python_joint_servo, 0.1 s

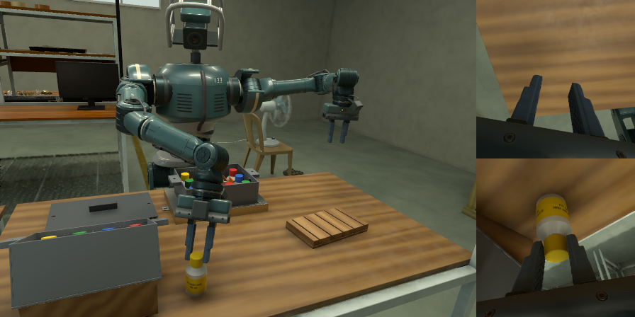R joints 84 9 -94 41 -116 72 68, 700 -165 86, 38 -24 -89, 51 86 -1, 27. L joints 131 78 -120 107 -79 98 7, 388 413 225, -1 0 -100, -35 -94 0, 33. Torso joints 409. Base. Camera 1243 -317 492, -87 37 -32, 37 93 6
right.servo_j([1.467, 0.155, -1.639, 0.713, -2.018, 1.251, 1.196])
right.gripper.move(0.027)
left.servo_j([2.287, 1.369, -2.094, 1.862, -1.387, 1.714, 0.115])
left.gripper.move(0.033)
torso.move(0.409)
base.move(0.000, 0.000, 0.000)

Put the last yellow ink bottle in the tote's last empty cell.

right.servo_j([1.487, 0.163, -1.634, 0.731, -2.012, 1.273, 1.195])
right.gripper.move(0.021)
left.servo_j([2.288, 1.371, -2.093, 1.863, -1.387, 1.715, 0.115])
